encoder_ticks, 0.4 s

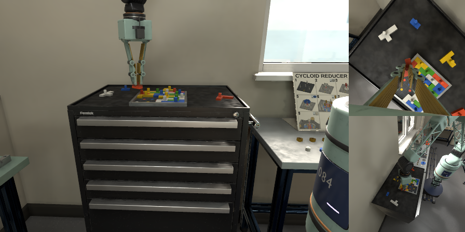R joints 41 43 94 0 42 15, 666 -545 83, 1 -1 -100, -82 -57 -1, 11. Torso joints 217. Base. Camera 454 425 232, 5 -95 -31, -100 -5 0
2510,2536,3113,2049,2531,2218,11,217,0,0,2048

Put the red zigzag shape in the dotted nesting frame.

2511,2484,3235,2053,2474,2620,0,217,0,0,2048
